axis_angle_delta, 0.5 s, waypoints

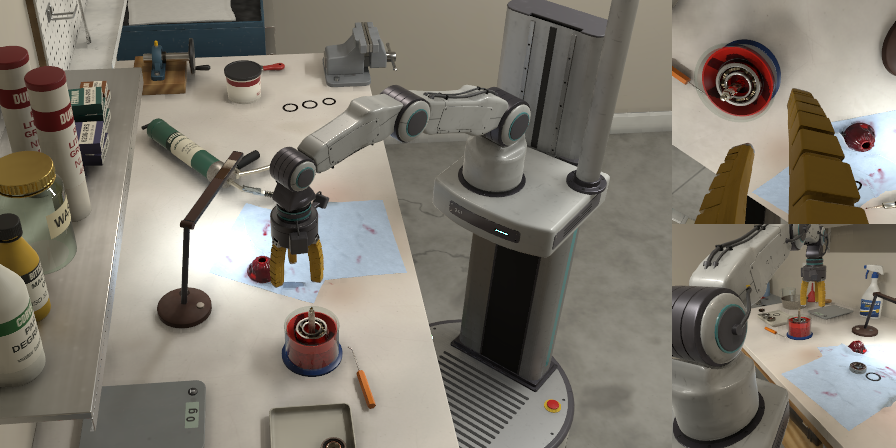R 631 -89 153, 0 0 -100, 34 -94 0, 63. Camera 1615 813 1326, -61 -50 -62, -64 77 1

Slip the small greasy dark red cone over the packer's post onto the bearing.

position: -7.5 -16.1 -7.2; rotation: 0.00 0.01 -1.00 25.5; gripper: 6.6
